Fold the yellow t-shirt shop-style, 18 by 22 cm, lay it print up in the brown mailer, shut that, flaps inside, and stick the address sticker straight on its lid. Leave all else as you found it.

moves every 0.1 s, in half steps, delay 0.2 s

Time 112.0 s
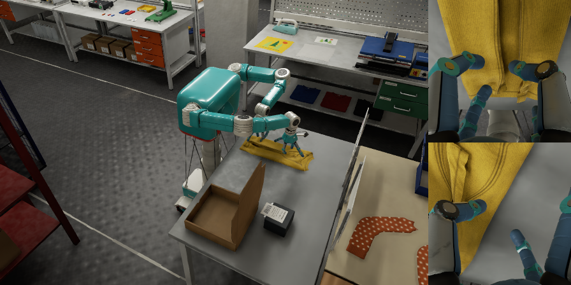C542 R597805575506600497427502432044t500471623i595500609m500528623r404500608e527740549 L560817614500600500529500404035t500525624i533500623m500476623r424500621e597746674

Lt500536499i534500498m500458498r503500501
Lt500526496r502500501
Lt500515496i515500497m500482496
Lt500509497
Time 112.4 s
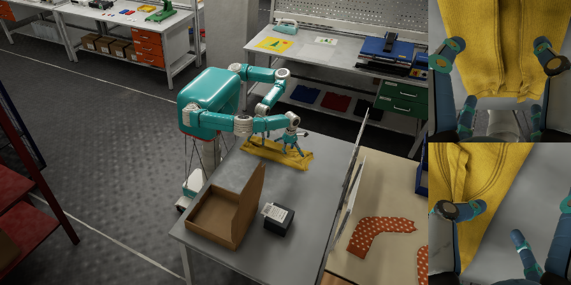C542 R597805575506600497427502432044t500471623i595500609m500528623r404500608e527740549 L560817614500600500529500404117t500565626i567500625m500434626r427500623e597746675

hold
R498498501500502500500 Lt500496499i496500500m500503499r505500500
R497498495500508500500 L501500497t500494502i493500503m500507502r508500503
R497498486501516502500 L504506495t500481504i473500505m500527505r527500505
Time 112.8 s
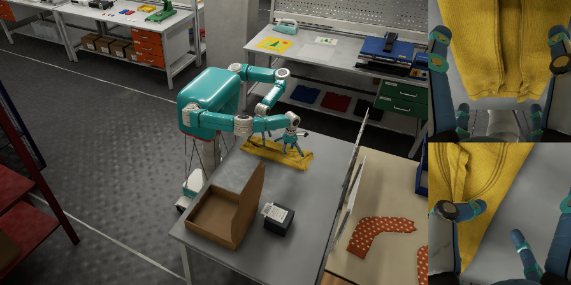C542 R597805575506600497426502432044t500471623i595500609m500528623r404500608e527741549 L560817614500600500529500404126t500572623i571500624m500429624r428500623e597746675

R496498477501524502500 L505512493t500497501i495500501m500505501r505500501
R496498472504532503500 L507516492t500484502i476500502m500524502r524500502
R496498472504534503500 L507516492t500508497i512500496m500488496r488500496
R496500472502534504500 L507516492t500495500i492500500m500508500r509500500
